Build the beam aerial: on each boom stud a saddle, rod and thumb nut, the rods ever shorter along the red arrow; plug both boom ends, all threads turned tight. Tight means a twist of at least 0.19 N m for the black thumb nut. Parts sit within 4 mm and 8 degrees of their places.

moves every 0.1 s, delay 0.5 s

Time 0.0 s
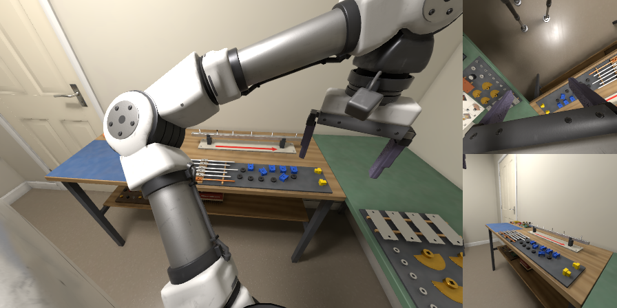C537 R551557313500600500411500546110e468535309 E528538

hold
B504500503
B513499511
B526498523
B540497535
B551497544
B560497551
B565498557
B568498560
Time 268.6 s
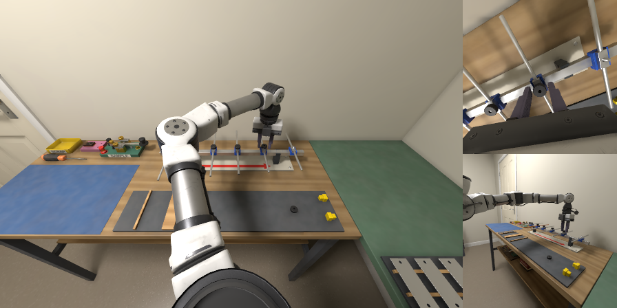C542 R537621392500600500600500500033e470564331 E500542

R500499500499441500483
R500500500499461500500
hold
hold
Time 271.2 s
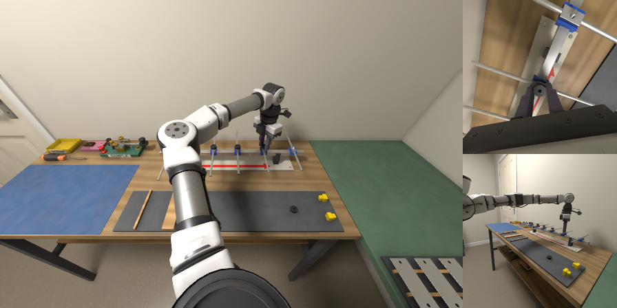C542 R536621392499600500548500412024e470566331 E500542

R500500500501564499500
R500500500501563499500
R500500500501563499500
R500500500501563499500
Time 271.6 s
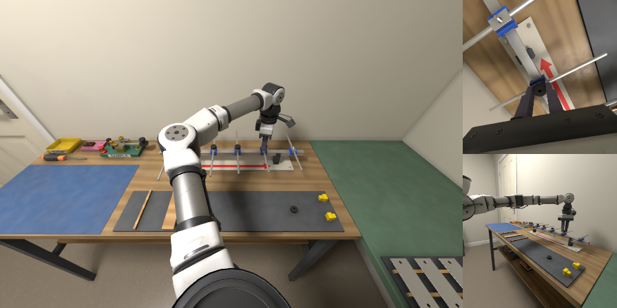C542 R536621392500600500463500407024e470569331 E500542

R500500500501564499500
R500500500501560499510
R500500500501539499509
R500500500500516499500
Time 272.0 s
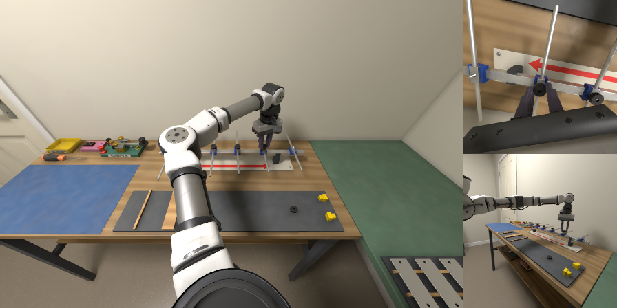C542 R537621392500600499405500470024e470571332 E500542

hold
hold
hold
R500500500500496500500
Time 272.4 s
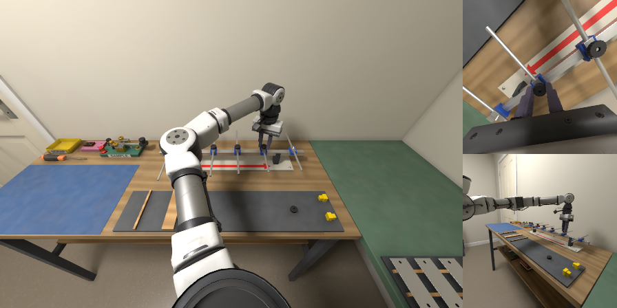C542 R537621392500600500416500554024e470572332 E500542

R500500500500475500500
R500500500500453500500
R500500500500440500500
R500500500499437500500
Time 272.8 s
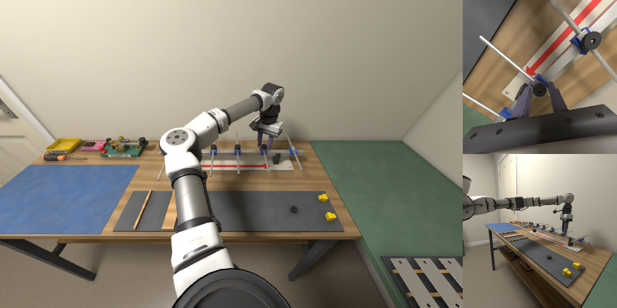C542 R537621392500600499417500556033e470572332 E500542

R500500500499436500500e500500500
R500500500499437500500
R500500500499437500500
R500500500499437500500
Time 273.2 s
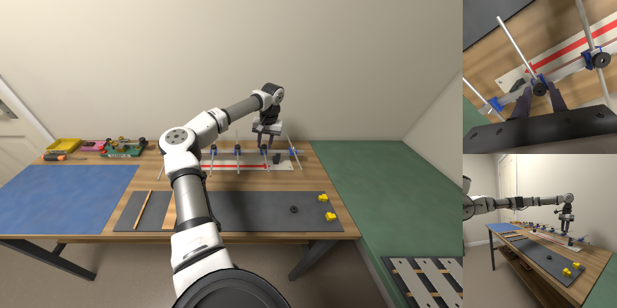C542 R537621392500600500401500517033e469572332 E500542

R500500500499437500500
R500500500499437500500
R500500500499436500500
R500500500499436501500
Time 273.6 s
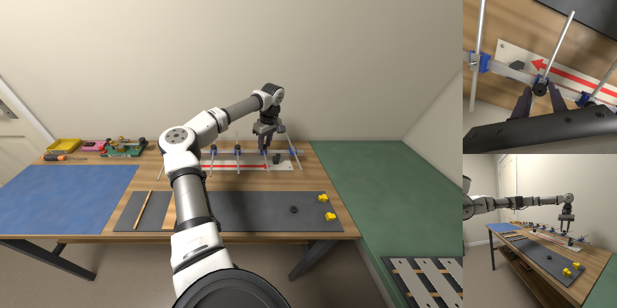C542 R537621392500600500424500435033e469571332 E500542

R500500500499437501500
R500500500500437500500
R500500500500437500500
R500500500499437500500
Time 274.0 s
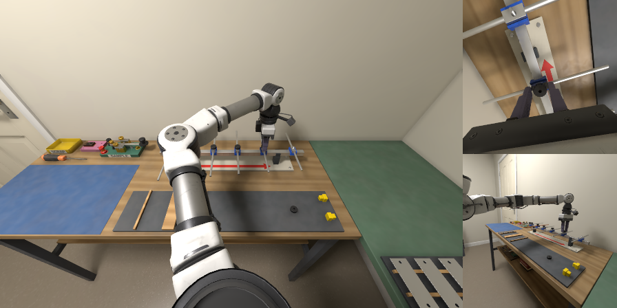C542 R537621392500600500502500400033e469569331 E500542

R501500500499437500500
R500500500500436500500e500495499
R500500499500436500500
R500500500499437500500
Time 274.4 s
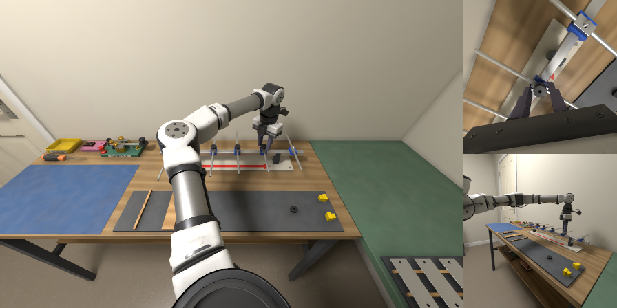C542 R537621392500600500585500447033e470566331 E500542

R500500500499437500500
R500500500499437500500
R500500499499437500500
R500499500499441500483
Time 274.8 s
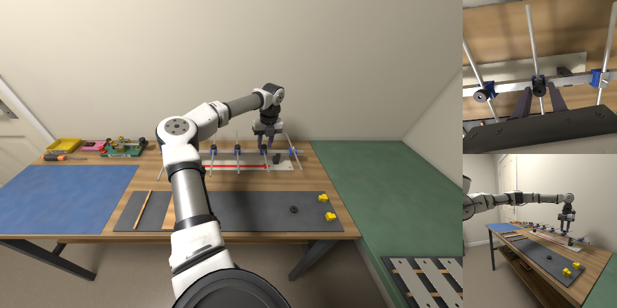C542 R537621392500600500595500533033e470563330 E500542

R500500500499461500500
hold
R501500500500497500500
hold
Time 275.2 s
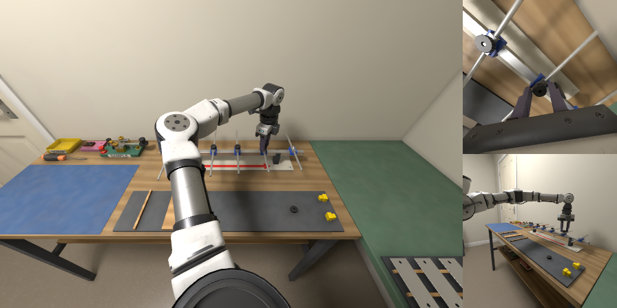C542 R537621392500600500545500589033e470561330 E500542

hold
hold
R500500500
hold
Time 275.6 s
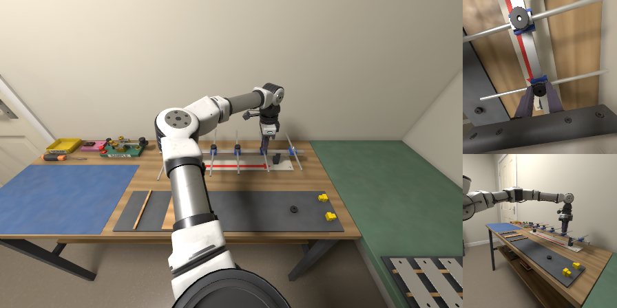C542 R537621392501600500502500600024e471558329 E500542

hold
R500500500501525500500
R500500500501549500500
R500500500501562500500
R500500500501563500500
R500500500502563499500
R500500500502563499500
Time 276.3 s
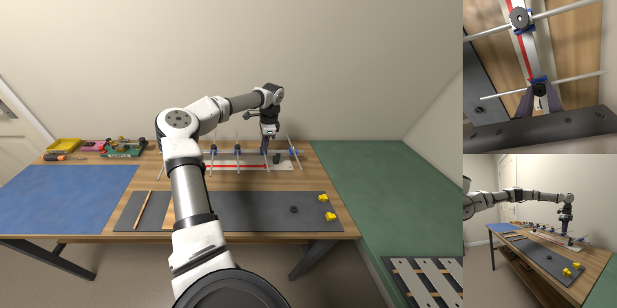C542 R537621392500600500503500600024e471558329 E500542

R500500500501563499500
R500500500501564499500
R500500500501564499500
R500500500501563499500
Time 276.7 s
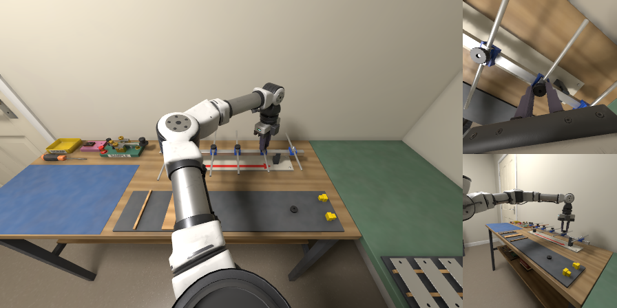C542 R536621392500600499584501555024e471562330 E500542

R500500500501563499500
R500500500501563499500
R500500500500564499500
R500500500500564499500
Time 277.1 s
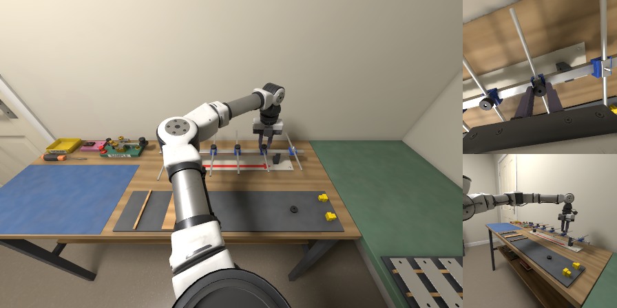C542 R536621392499600500595501470024e470565331 E500542

R500500500500563499500
R500500500501563499500
R500500500501563500500
R500500500501563500500
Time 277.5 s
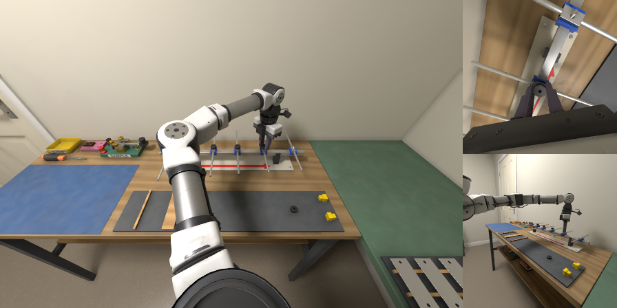C542 R537621392500600500548500412024e470567331 E500542

R500500500501563500500
R500500500501564500500
R500500500501564499500
R500500500501564499500
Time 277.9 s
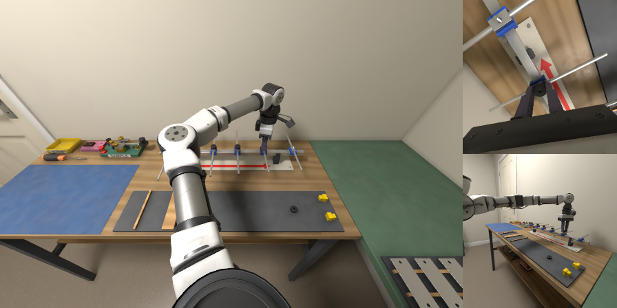C542 R537621392500600500453500412024e469570332 E500542

R500500500501563499500
R500500500501559499510
R500500500501539499509
hold
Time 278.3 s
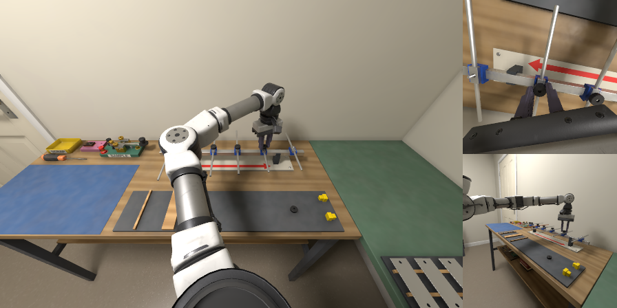C542 R537622392499600499405499470024e470571332 E500542

R500500500500503499500
hold
hold
R500500500500496500500
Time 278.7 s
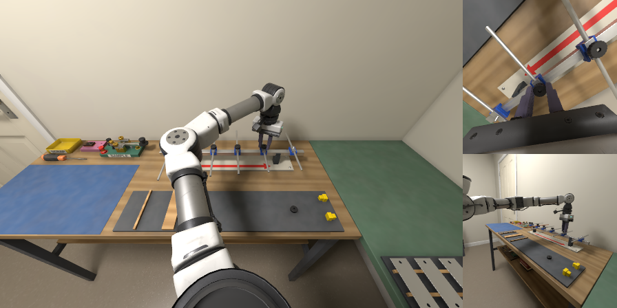C542 R537622392499600500416500554024e470572332 E500542

R500500500500475500500
R500500500500453500500
R500500500500440500500
R500500500499437500500
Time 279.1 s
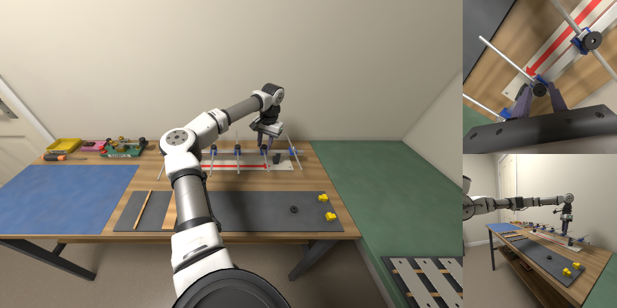C542 R537622392500600500417500556033e470573332 E500542

R500500500499436500500e500501500
R500500500499437500500
R500500500499437500500
R500500500499437500500
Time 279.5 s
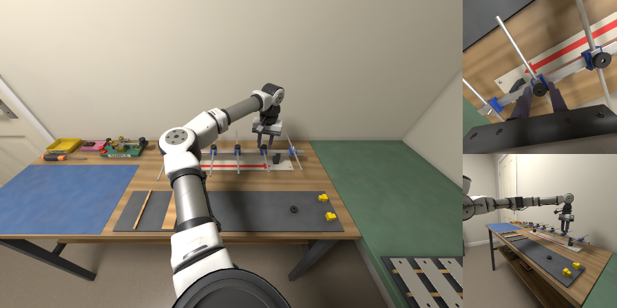C542 R537622392500600500401500517033e469572332 E500542

R500500500499436500500
R500500500499437500500
R500500500500437500500
R500500500500437500500
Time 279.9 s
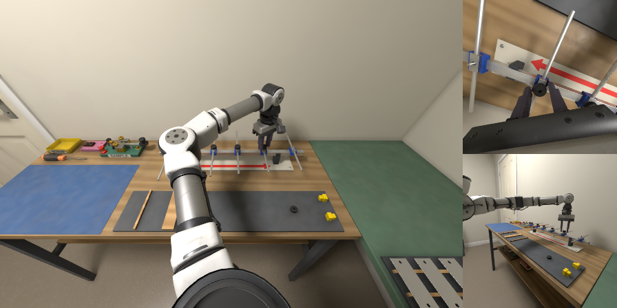C542 R537622392500600500432500427033e469571332 E500542

R500500500499436500500
R500500500499436500500
R500500500499437500500
R500500500499437500500
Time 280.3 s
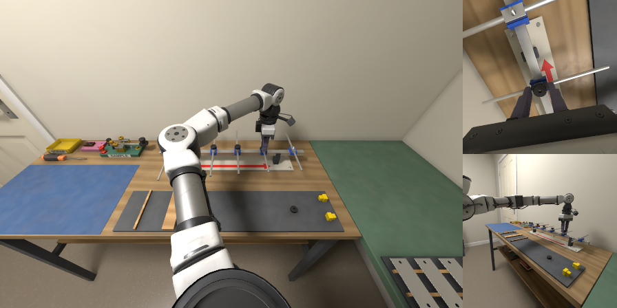C542 R537622392500600500513500401033e469569331 E500542

R500500500499437500500
R501500500499437501500
R501499500500437501500
R500500500500436500500
